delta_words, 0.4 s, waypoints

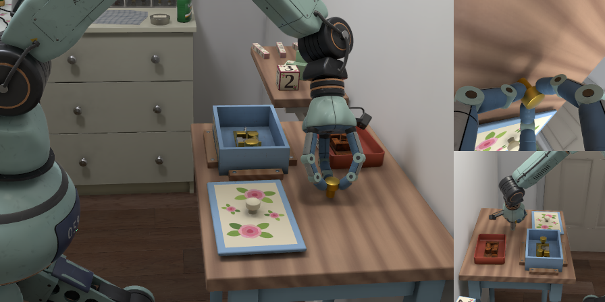R 192 508 848, 4 83 -56, 4 -56 -83, 17, tips 0 -13 142, 17 7 144, -17 7 144. Base. Camera 541, 1 47 88, 100 -2 0

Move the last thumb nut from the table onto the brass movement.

R down 4 tipnear 1 close 15t500519488i465487475m535487474 B500500500
